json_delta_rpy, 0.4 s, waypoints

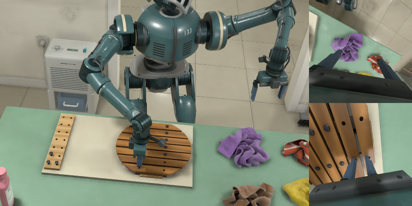R 561 -207 838, 0 1 -100, 97 -25 0, 27. L 434 339 1018, 0 0 -100, 0 100 0, 110. Base. Camera 1766 -457 2218, -73 18 -66, 18 98 6

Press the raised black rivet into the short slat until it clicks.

{"right": {"position": {"x": -8.7, "y": -25.8, "z": 14.1}, "rotation": {"roll": -0.5, "pitch": 0.0, "yaw": 0.0}, "grip": 0.24}, "left": {"position": {"x": 3.2, "y": -1.0, "z": -0.4}, "rotation": {"roll": 0.1, "pitch": 0.2, "yaw": 0.0}}, "base": {"forward": 0.0, "left": -0.1, "turn_left": 0.0}}
